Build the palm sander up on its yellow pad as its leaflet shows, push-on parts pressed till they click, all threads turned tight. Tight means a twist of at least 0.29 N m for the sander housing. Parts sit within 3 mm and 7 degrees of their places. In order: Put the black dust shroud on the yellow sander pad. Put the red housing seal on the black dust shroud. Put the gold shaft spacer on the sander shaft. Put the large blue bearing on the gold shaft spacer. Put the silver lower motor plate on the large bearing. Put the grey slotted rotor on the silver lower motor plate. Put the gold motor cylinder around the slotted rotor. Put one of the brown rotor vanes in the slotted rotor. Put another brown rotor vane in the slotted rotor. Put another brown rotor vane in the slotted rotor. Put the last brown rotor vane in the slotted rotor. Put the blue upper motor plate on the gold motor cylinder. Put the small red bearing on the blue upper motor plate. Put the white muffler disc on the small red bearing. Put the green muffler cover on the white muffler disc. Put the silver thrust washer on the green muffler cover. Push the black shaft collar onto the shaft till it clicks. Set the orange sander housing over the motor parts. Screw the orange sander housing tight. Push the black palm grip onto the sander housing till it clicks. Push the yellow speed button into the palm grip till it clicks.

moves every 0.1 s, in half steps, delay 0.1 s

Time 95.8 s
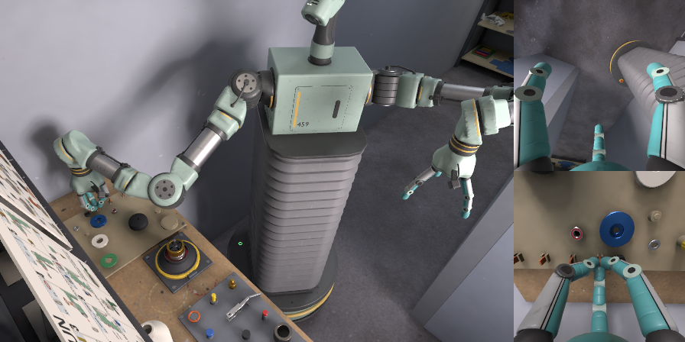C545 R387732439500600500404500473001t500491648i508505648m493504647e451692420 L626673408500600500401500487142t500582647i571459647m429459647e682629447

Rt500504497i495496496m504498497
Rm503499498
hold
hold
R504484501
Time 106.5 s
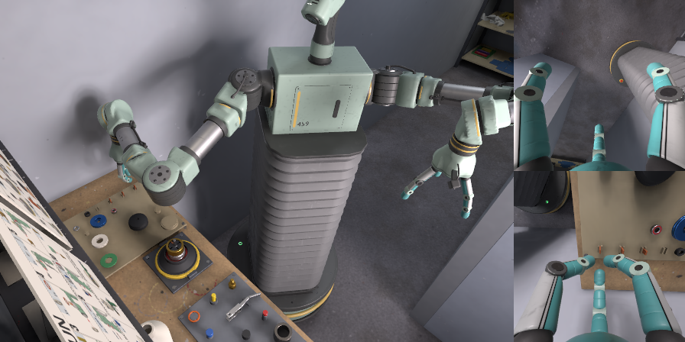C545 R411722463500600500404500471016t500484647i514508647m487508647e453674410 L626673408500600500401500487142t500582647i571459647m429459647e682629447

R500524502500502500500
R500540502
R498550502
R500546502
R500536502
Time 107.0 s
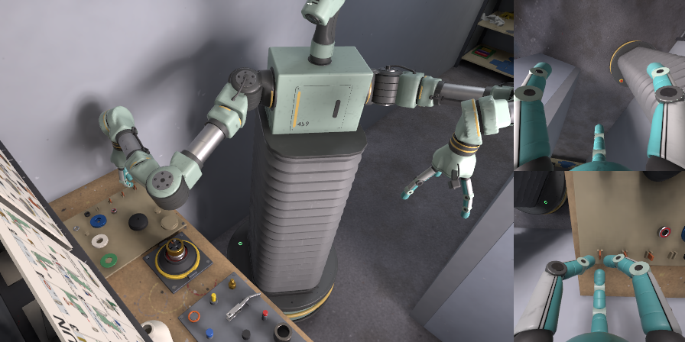C545 R411730463501600500404501472016t500484647i514508647m487508647e455681411 L626673408500600500401500487142t500582647i571459647m429459647e682629447

hold
hold
hold
Rt500504500i496498500m504497500
R500498502t500505500i495497500m505497500
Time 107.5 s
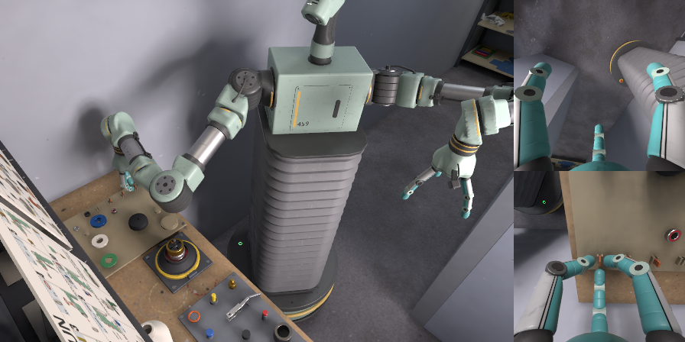C545 R411733463500600500404500472015t500484647i513508647m487508647e456684412 L626673408500600500401500487142t500582647i571459647m429459647e682629447

Rt500505500
Rt500505500i495497500m505497500
Rt500505500i495497500m505497500
Rt500505500i499499500m505497500
Rt500502499i496497497m503498498
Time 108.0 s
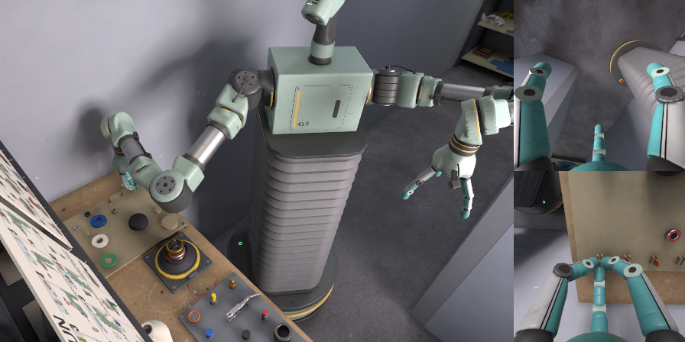C545 R411733463500600500404500472001t500491647i508505648m494504648e456684412 L626673408500600500401500487142t500582647i571459647m429459647e682629447

Rt500504497i492495494m506496495
Rt500503497i493495495m504498496
Ri494495496m503498498
Ri495496497
Rm503499499
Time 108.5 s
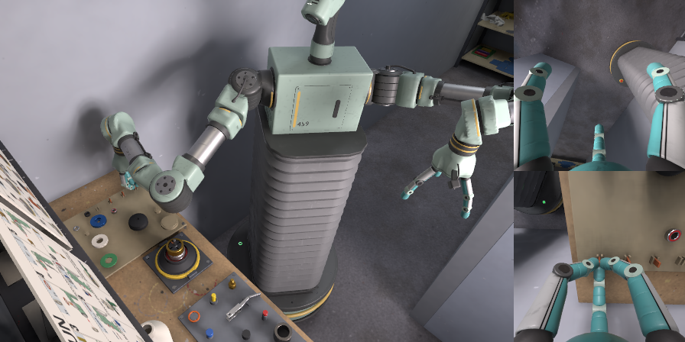C545 R411733463500600500404500472000t500491646i507505646m494503646e456684412 L626673408500600500401500487142t500582647i571459647m429459647e682629447

hold
hold
R502484500
R506470497
R511456486498492502500
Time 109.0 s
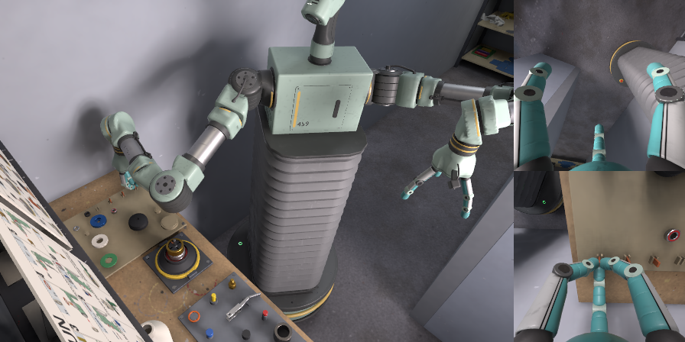C545 R411731463500600500404500472000t500491646i507505646m495503646e456682411 L626673408500600500401500487142t500582647i571459647m429459647e682629447

R521452472500482500500
R533454449500468500500
R546458430500454500500
R556458412500442500500
R564456398500436500500i496495497
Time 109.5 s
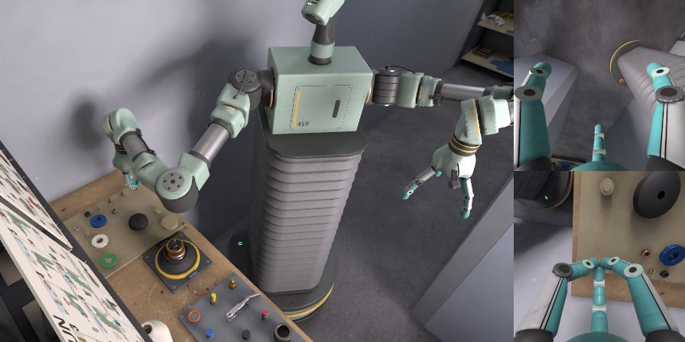C545 R418722452500600500413500451000t500491646i507505646m495503646e466673403 L626673408500600500401500487142t500582647i571459647m429459647e682629447

R567454391500432500500e626442443
R568454389500430500500e627436453
R568454389500430500500e629438463
R568452389500430500500e631444473
R568454387500430498500
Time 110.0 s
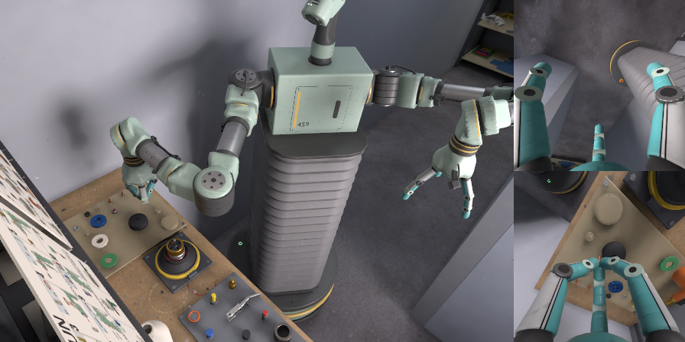C545 R432714429499600500446500416000t500491646i508504646m495503646e491661394 L626673408500600500401500487142t500582647i571459647m429459647e682629447

R568454387500430498500
R570454387500430498500t500504498m502500499
R570454389498430500500
R568454389498430500500
R567456391498432500500
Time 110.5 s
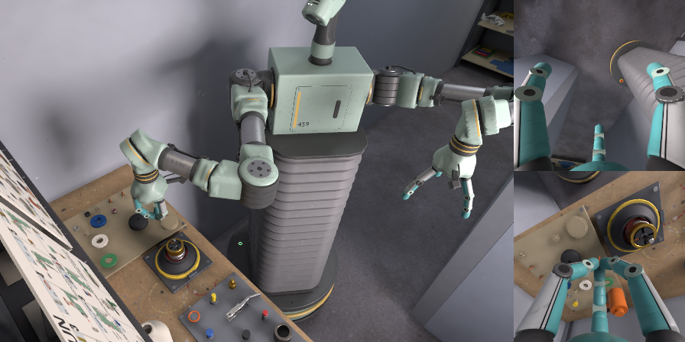C545 R446705406500600500493500400000t500491646i508504646m495503646e514651393 L626673408500600500401500487142t500582647i571459647m429459647e682629447

R557466406500440500500
R546478424500452500500
R529498452500468498500
R514514475
R503518493
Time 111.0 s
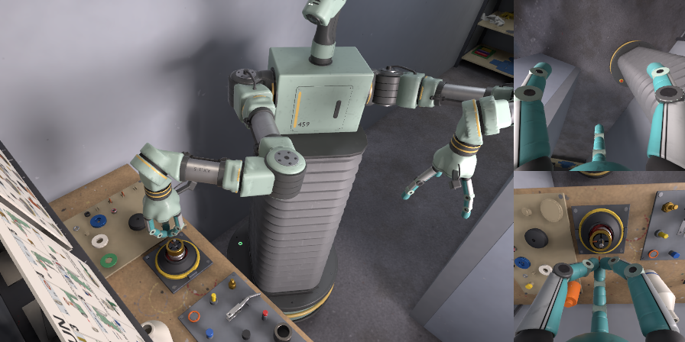C545 R455701391500600500525500403000t500491646i508504646m495503646e524647395 L626673408500600500401500487142t500582647i571459647m429459647e682629447

hold
hold
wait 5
R496498503
hold
hold
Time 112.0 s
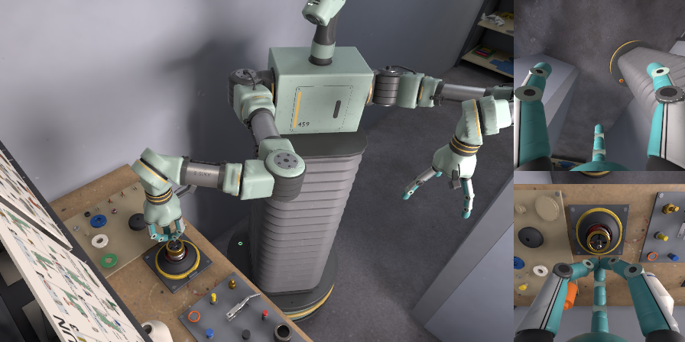C545 R455703391500600500525500403000t500491646i508504646m495503646e524648395 L626673408500600500401500487142t500582647i571459647m429459647e682629447

hold
R496506501505500495500
R496516499510500490500
R493528497517498482500
R491536498522498477500
R489538498524498477500
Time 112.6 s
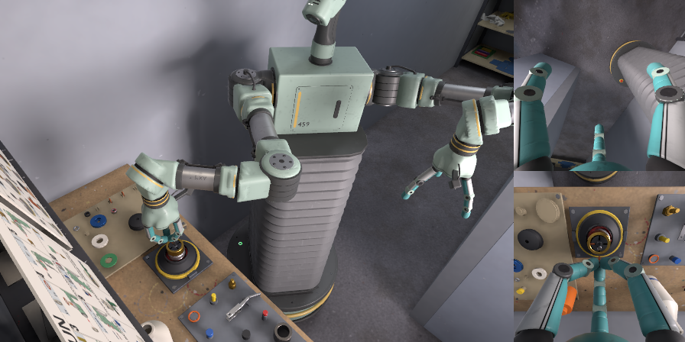C545 R454706391506600506526505403000t500491646i508504646m495503646e518649394 L626673408500600500401500487142t500582647i571459647m429459647e682629447

R491538498522498477500
R494532499
R496526501
R498518502
R500510502t500505498i495495497m501499499
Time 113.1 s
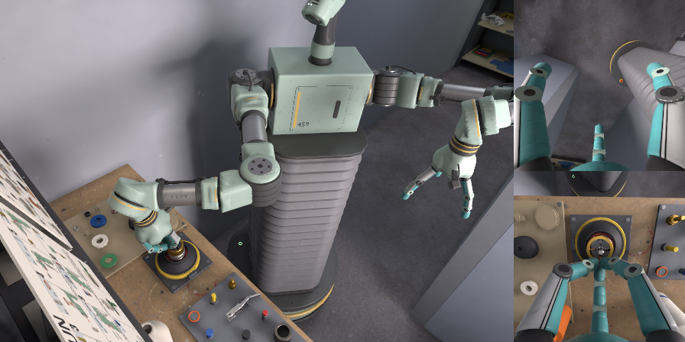C545 R453713390518597518528513405000t500491646i508504646m495503646e511652393 L626673408500600500401500487142t500582647i571459647m429459647e682629447

R502504502
R502502500
R504500499
R502500498
hold
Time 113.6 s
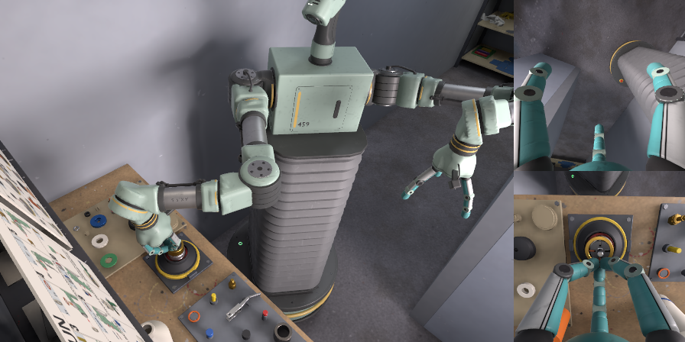C545 R454715390518597518528513405000t500492646i508505647m494503646e512653393 L626673408500600500401500487142t500582647i571459647m429459647e682629447

R496498499
R496500501496500503500
R497500505493500507500e513506502
R502502508483500516500
R504502509476500523500
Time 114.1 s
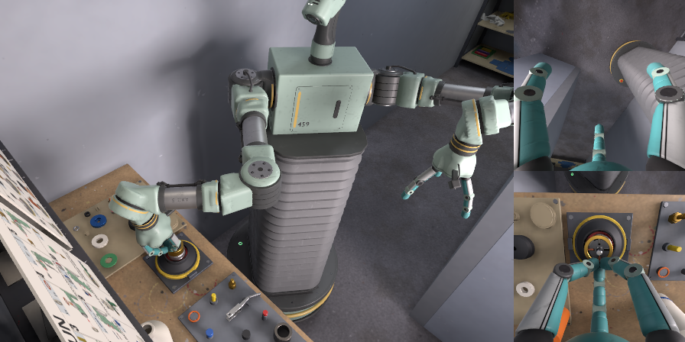C545 R453715390515598516528511405000t500492646i508505647m494503646e514653393 L626673408500600500401500487142t500582647i571459647m429459647e682629447

R506500509479500520500
hold
hold
hold
hold
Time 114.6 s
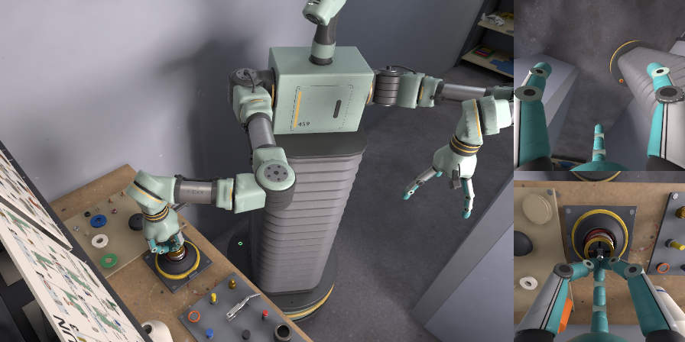C545 R454715390505600506527504404000t500492646i508505647m494503646e520656395 L626673408500600500401500487142t500582647i571459647m429459647e682629447

hold
R500498502493500507500
R500498502488500512500t500503498i496496497
Rt500501499i499499499m501500500
R499498504493500507500t500499500i501500500m499500500
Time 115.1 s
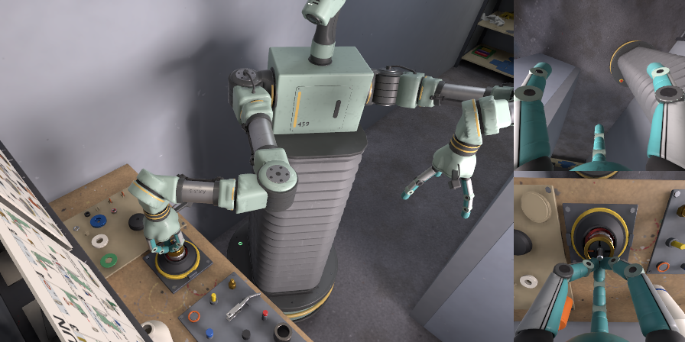C545 R454716390502600502527501404000t500491646i508505647m494503646e523658395 L626673408500600500401500487142t500582647i571459647m429459647e682629447

Rt500498500i502501500m498501500
Rt500497500i503502500m497502500
Rt500496500i504502500m496503500
Ri503502500m496503500
Rm496502500
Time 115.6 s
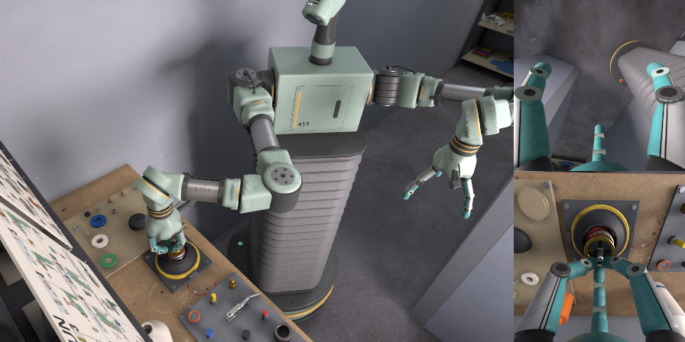C545 R454716390499600500527500404008t500487646i511507647m491505646e524659396 L626673408500600500401500487142t500582647i571459647m429459647e682629447

hold
Rt500499500
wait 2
R498486502
R497470505
R489446514
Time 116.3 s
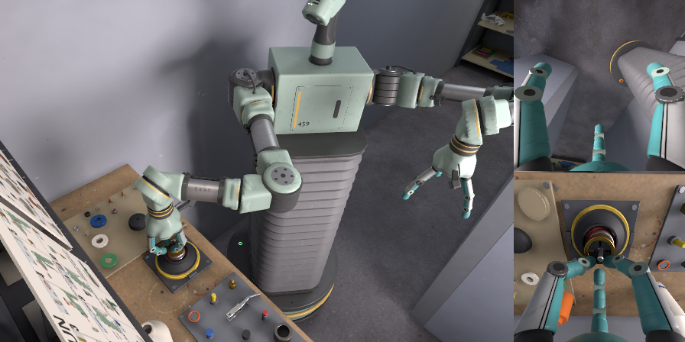C545 R454715390499600500527500404013t500485646i513508647m488507646e524658396 L626673408500600500401500487142t500582647i571459647m429459647e682629447

R479432528500498498500t500499501i501500500m498501501
R469442541500484498500
R463464550500464500500t500499500
R449492565500446500500
R438510579500434500500
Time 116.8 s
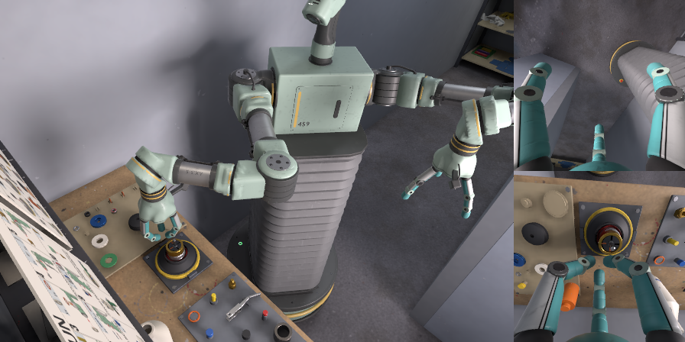C545 R449705397500600500537500407015t500484647i513508647m486508647e517646394 L626673408500600500401500487142t500582647i571459647m429459647e682629447

R428522593500428500500e413468492
R422528603500426500500e401474495
R421532607500426502500e390476501
R419532607502426502500
R419532607502424502500
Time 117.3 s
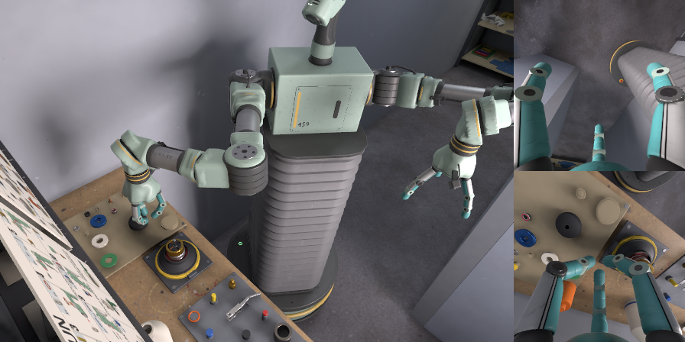C545 R434710416500600499577499437015t500484647i513508647m486508647e496640393 L626673408500600500401500487142t500582647i571459647m429459647e682629447

R419532607502424500500
R419532607500424500500
R419532607500424500500
R421532607500426502500
R424530602500430502500
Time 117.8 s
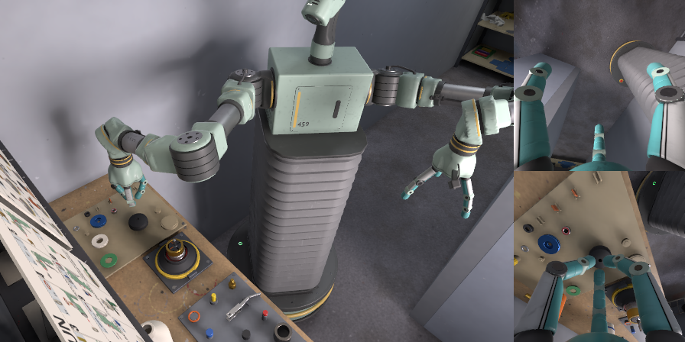C545 R417717437501600500599499485015t500484647i513508647m486508647e468637400 L626673408500600500401500487142t500582647i571459647m429459647e682629447

R437524585500440502500
R452518566500454502500
R468510545500468502500
R481506530500480500500
R491502516
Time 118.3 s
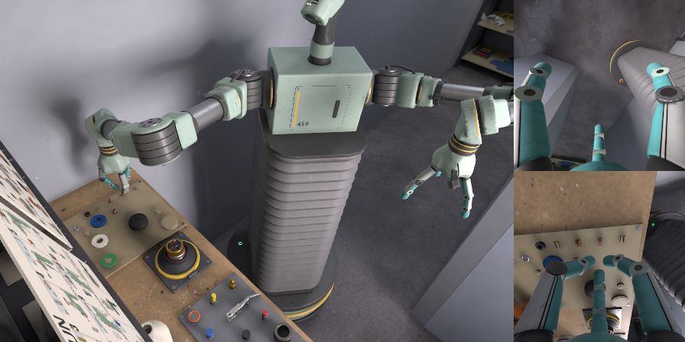C545 R405722451500600500598500520015t500484647i513508647m486508647e452637408 L625673408500600500401500487142t500582647i571459647m429459647e682629447

R496500509
R499498506500498500500
hold
hold
hold
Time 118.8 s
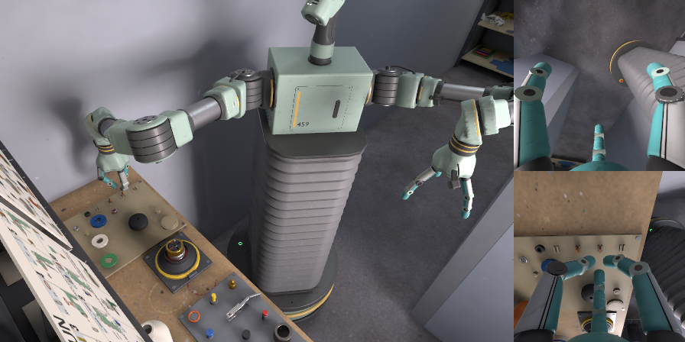C545 R404722453500600500597500524015t500484647i513508647m486508647e451637409 L626673408500600500401500487142t500582647i571459647m429459647e682629447

hold
hold
R504496501
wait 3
R503508504500498502500
R501522504
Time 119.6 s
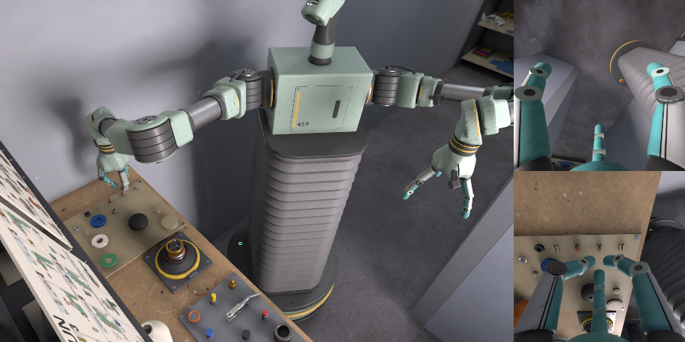C545 R405723453500600500597500524015t500484647i513508647m486508647e451637408 L626673408500600500401500487142t500582647i571459647m429459647e682629447

R501540506500496500500
R501550504
R501546504
R500536502
hold
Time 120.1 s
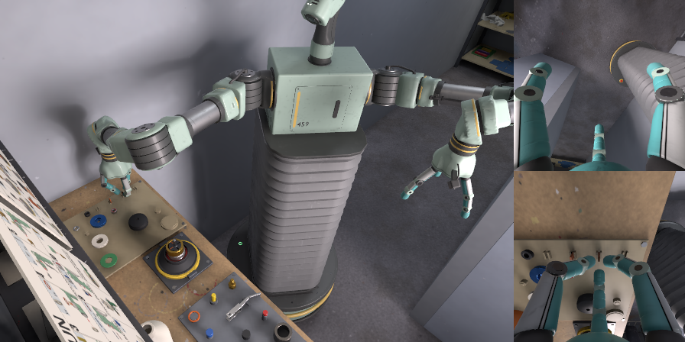C545 R405731453500600500597500525015t500484647i513508647m486508647e450643409 L625673408500600500401500487142t500582647i571459647m429459647e682629447

hold
hold
Rt500504500i496498500m504498500
Rt500505500i495497500m505497500
Rt500505500m505497500
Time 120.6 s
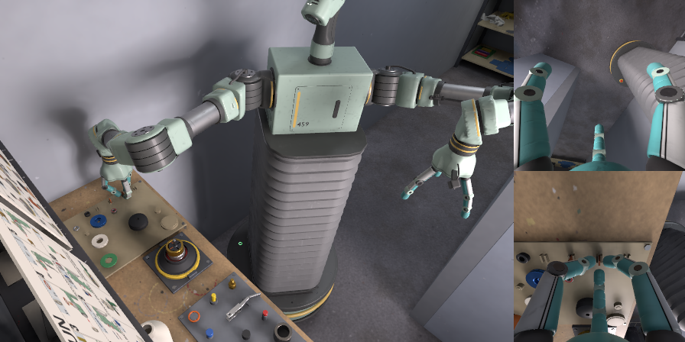C545 R405733453500600500597500525010t500487647i511506647m488507647e449644409 L626673408500600500401500487142t500582647i571459647m429459647e682629447

Rt500505500i495497499m506497499
Rt500505500i495497499m506497499
Rt500501500i499500500
Rt500502498i496497497m503498498
Rt500505497i492495495m506496496
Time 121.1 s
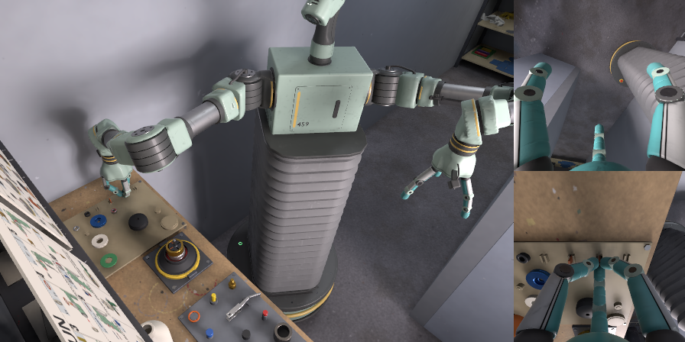C545 R405733453500600500597500525001t500490647i508505647m494504647e449644409 L626673408500600500401500487142t500582647i571459647m429459647e682629447

hold
Rt500506497
Rt500504499i496496498m502499499
hold
hold
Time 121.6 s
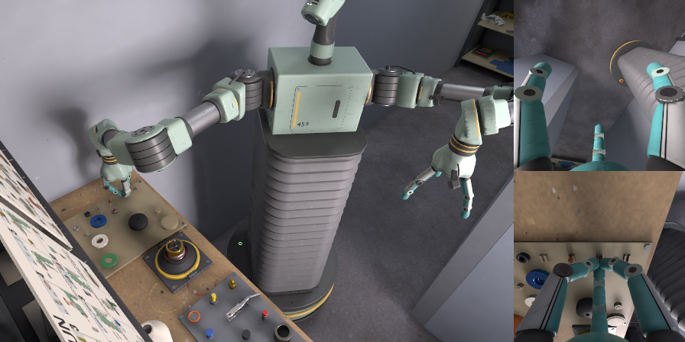C545 R405733453500600500597500525000t500491647i507505647m495503646e449644409 L626673408500600500401500487142t500582647i571459647m429459647e682629447

R502486502t500504498
R506472499
R514458489498494502500
R524452479500484500500
R541454461500468500500
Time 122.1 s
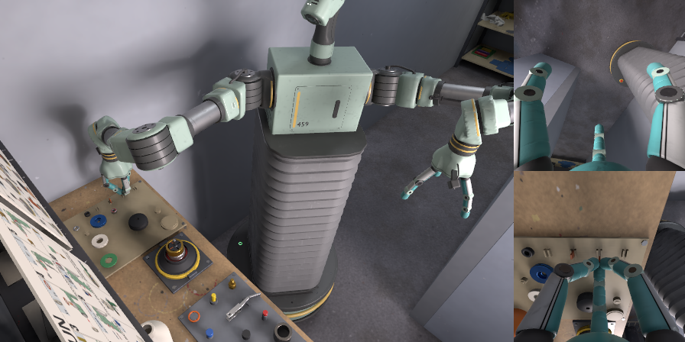C545 R406728451500600500596500528000t500491647i507505647m495503646e452640407 L625673408500600500401500487142t500582647i571459647m429459647e682629447

R555458449500454500500
R571458433500442500500
R581456423500434500500
R588452416500430500500
R591452411500428500500e627436474
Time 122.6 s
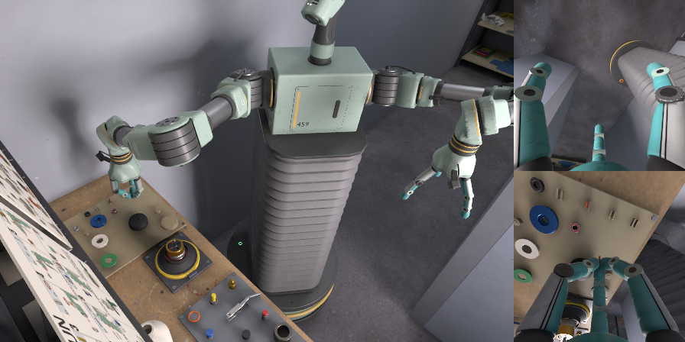C545 R420719438499600500578500563000t500491647i507505647m495503646e470630400 L626673408500600500401500487142t500582647i571459647m429459647e682629447

R591452411500426500500
R591452413500426500500i496495497m502500499
R591454413500426498500
R591454413500428498500
R589454412500428500500
